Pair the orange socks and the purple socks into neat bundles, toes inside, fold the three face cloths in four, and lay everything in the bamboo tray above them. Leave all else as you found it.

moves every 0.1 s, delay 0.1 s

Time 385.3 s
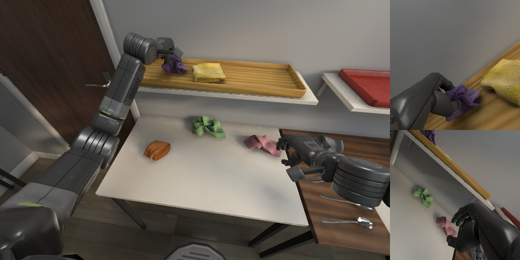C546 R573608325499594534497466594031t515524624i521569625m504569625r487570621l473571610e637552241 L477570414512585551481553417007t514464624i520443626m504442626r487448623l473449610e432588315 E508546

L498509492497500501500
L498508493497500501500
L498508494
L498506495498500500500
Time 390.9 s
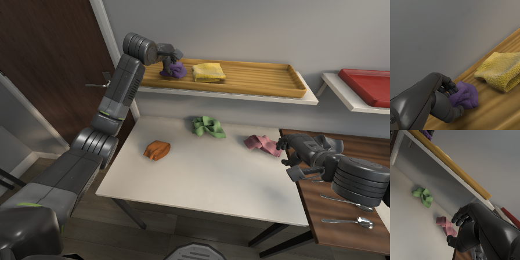C546 R573608325499594534497466594031t515524624i521569625m504569625r487570621l473571610e637552241 L476574410510590543479544413032t515477624i521430625m504429625r488429621l473428610e432588315 E508546

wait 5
L498497495498500501500
L498495492495500501500
L497493489494500502500
L497493487494500502500
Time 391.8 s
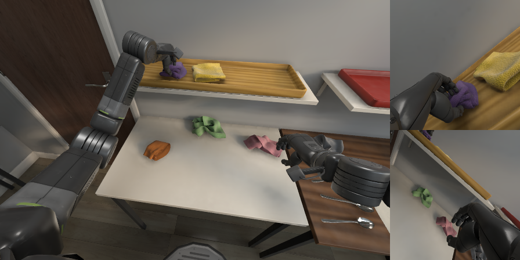C546 R573608325499594534497466594031t515524624i521569625m504569625r487570621l473571610e637552241 L476573408509592539479540411032t515477624i521430625m504430625r488429622l473428610e432586316 E508546

L497492486494500501500
L497491485495500501500
L497489484496499501500
L497488484497499501500
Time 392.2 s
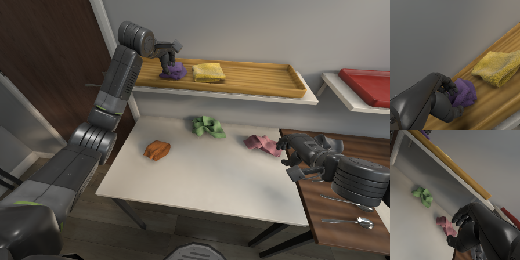C546 R573608325499594534497466594031t515524624i521569625m504569625r487570621l473571610e637552241 L475570403507594532478533408032t515477624i521430625m504430625r488429622l473428610e431584317 E508546

L497487486
L496486488
L496485490
L497485491
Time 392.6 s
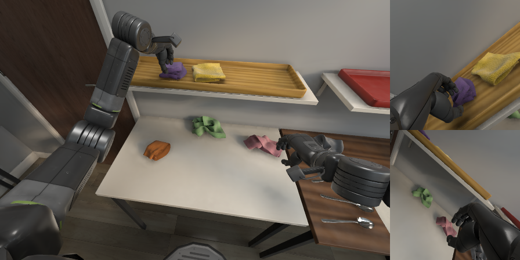C546 R573608325499594534497466594031t515524624i521569625m504569625r487570621l473571610e637552241 L474566398506595531479531407032t515477624i521430625m504430625r488429622l473428610e430582318 E508546

L497484492
L498484494
L498485496
L498488497
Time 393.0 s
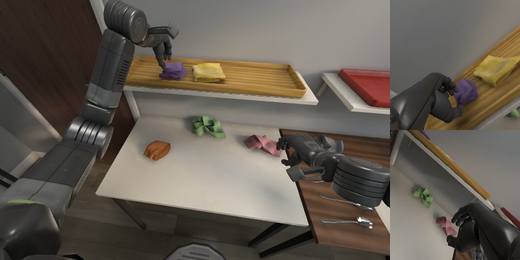C546 R573608326499594534497466594031t515524624i521569625m504569625r487570621l473571610e637552241 L474560395507595530479531407032t515477624i521430625m504430625r488429622l473428610e431579319 E508546

L498492497
L499496498
hold
hold
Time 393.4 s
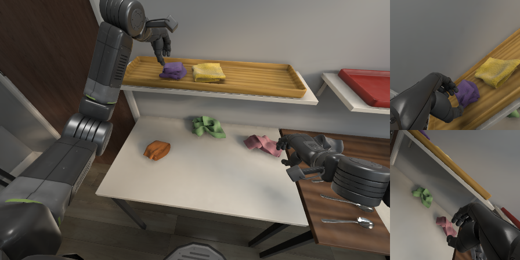C546 R573608326499594534497466594031t515524624i521569625m504569625r487570621l473571610e637552241 L474557395507595530479531407032t515477624i521430625m504430625r488429622l473428610e431578319 E508546

hold
L494500487501501499500t500506500i500494500m500494500r500494500l500493500
L488500475503502499500t500512500i500488500m500488500r500488500l500488500
L483501466504503499500t500515500i500485500m500485500r500487500l500485499
L482502464505503498500r500490500
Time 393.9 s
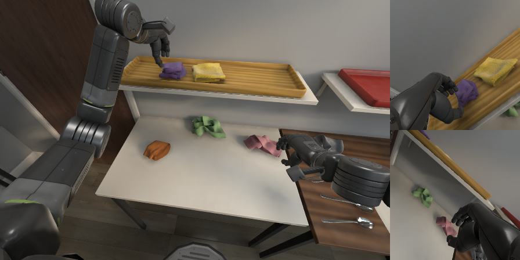C546 R573608325499594534497466594031t515524624i521569625m504569625r487570621l473571610e637552241 L471558389508594533477534409048t515485624i521421625m504421626r488421622l472419610e426582316 E508546

L481505463504503498500
L481507464504503498500l500499500
L482509466503504499500r500499500
L482511468503504499500
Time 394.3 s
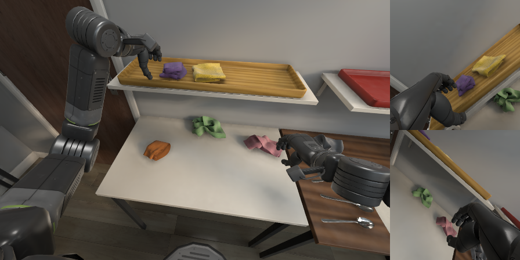C546 R573608326499594534497466594031t515524624i521569625m504569625r487570621l473571610e637552241 L465560376512592538475540412064t515493624i521414625m504414625r488414622l472411609e417591309 E508546

L483513472501504500500
L484515476500503500500
L484522480499503501500
L484531483499504501500
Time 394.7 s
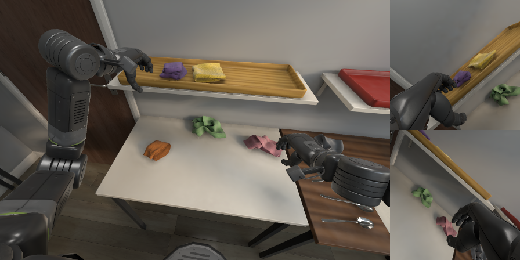C546 R573608326499594534497466594031t515524624i521569625m504569625r487570621l473571610e637552241 L458565365514591539471542414064t515493624i521414625m504414625r488413622l472411609e409599301 E508546

L484540486498504501500
L484546488497504501500
L485552490496504501500
L486555492496504501500
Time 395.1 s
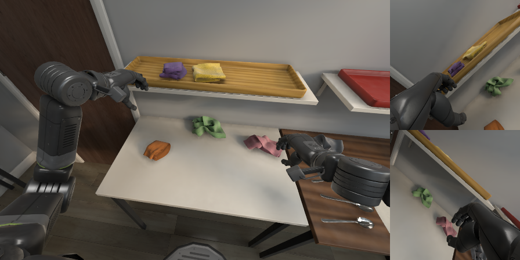C546 R573608326499594534497466594031t515524624i521569625m504569625r487570621l473571610e637552242 L452582360514592536465539415064t515493624i521414625m504414625r488413622l472411609e403609285 E508546

L488554495496503502500
L490552498496503502500
L491549500496503502500
L493548502497503501500
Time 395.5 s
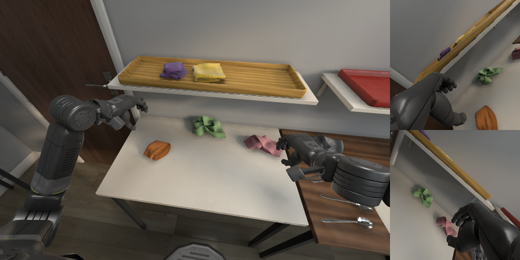C546 R573608326499594534497466594031t515524624i521569625m504569625r487570621l473571610e637552242 L448603358514594531461534414064t515493624i521414625m504414625r488413622l472411609e400616271 E508546

L494545503497502501500
L495544503497502501500
L495543503496502502500
L495541503497502502500
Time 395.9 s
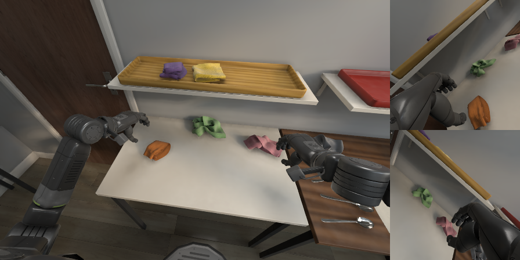C546 R573608326499594534497466594031t515524624i521569625m504569625r487570621l473571610e637552242 L446621359514596526457529414064t515493624i521414625m504414625r488413622l472411609e400619264 E508546

L496539504497501502500e506507492
L497538504497501502500e508507494
L498535505497501502500
L498532505497501501500
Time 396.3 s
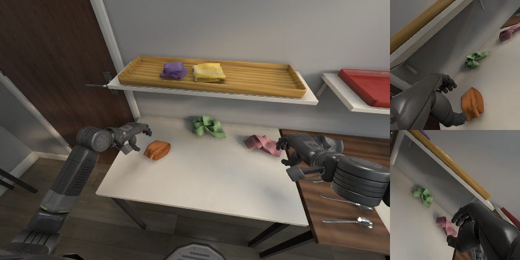C546 R573608326499594534497466594031t515524624i521569625m504569625r487570621l473571610e637552242 L444637361512597521455524414064t515493624i521414625m504414625r488413622l472411609e403621261 E508546

L499529505498501501500
L499525505498501501500
L499516503
hold
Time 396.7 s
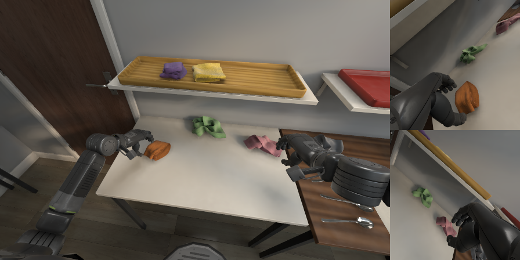C546 R573608326499594534497466594031t515524624i521569625m504569625r487570621l473571610e637552242 L444648363510598518453521414064t515493624i521414625m504414625r488413622l472411609e404622262 E508546

hold
hold
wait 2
L500499501
L501499501
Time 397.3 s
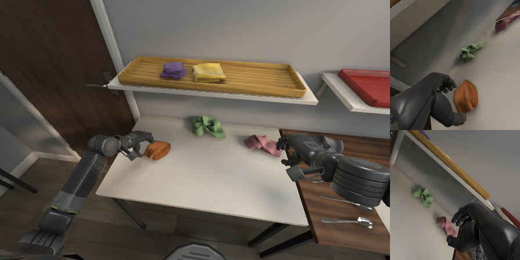C546 R573608326499594534497466594031t515524624i521569625m504569625r487570621l473571610e637552242 L444649363510598518453521414064t515493624i521414625m504414625r488413622l472411609e404622262 E508546

hold
hold
hold
L500505503501501500500t500502500i500498500m500498500r500498500l500498500
L499511507502502500500
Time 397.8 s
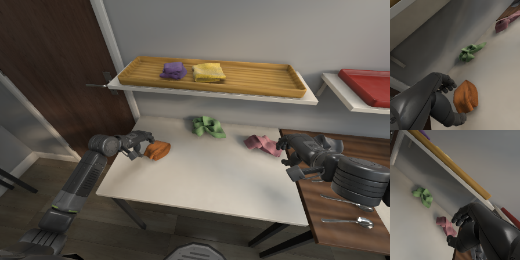C546 R573608326499594534497466594031t515524624i521569625m504569625r487570621l473571610e637552242 L444649363510598518453521414065t515493624i521413625m504413625r488413622l472411609e405622262 E508546

L499516510502503499500
L500518510502503499500
L501521508502503499500
L501522506
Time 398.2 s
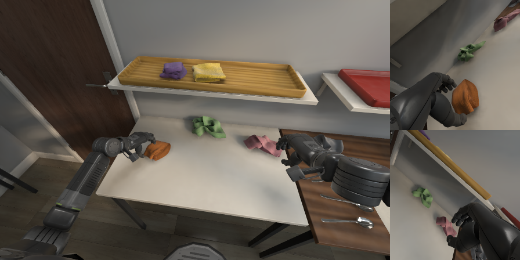C546 R573608326499594534497466594031t515524624i521569625m504569625r487570621l473571610e637552242 L444657367512597520450524417068t515495624i521412625m504412625r488411622l472410609e406623264 E508546

L500522504
L501522503
L501520502
L500517501
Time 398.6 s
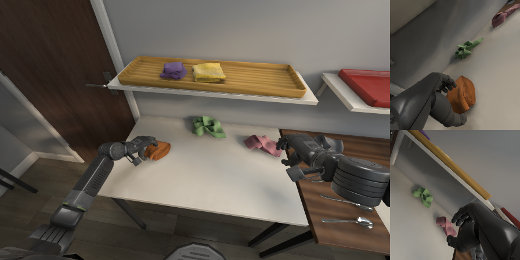C546 R573608326499594534497466594031t515524624i521569625m504569625r487570621l473571610e637552242 L445665369513597521449524417068t515495624i521412625m504412625r488411622l472410609e408624264 E508546

L499510500
hold
L500500499
hold
hold
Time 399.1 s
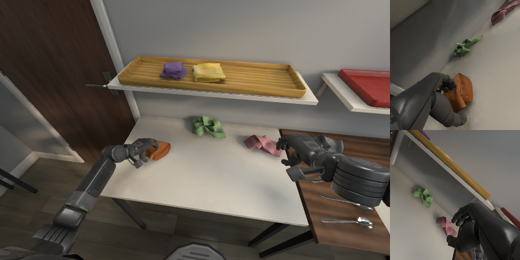C546 R573608326499594534497466594031t515524624i521569625m504569625r487570621l473571610e637552242 L444668369513597521450524417068t515495624i521412625m504412625r488411622l472410609e409624264 E508546

L500502500
L500506500
L500508500
L500506500
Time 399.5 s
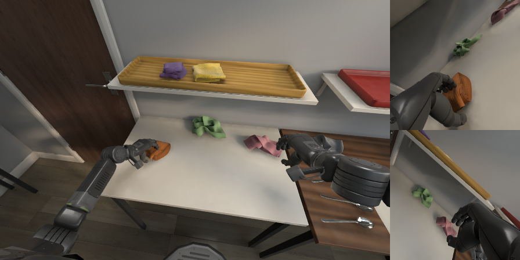C546 R573608326499594534497466594031t515524624i521569625m504569625r487570621l473571610e637552242 L445670369513597521450524417068t515495624i521412625m504412625r488411622l472410609e409624264 E508546

hold
L499500499
L499500499
L499501500
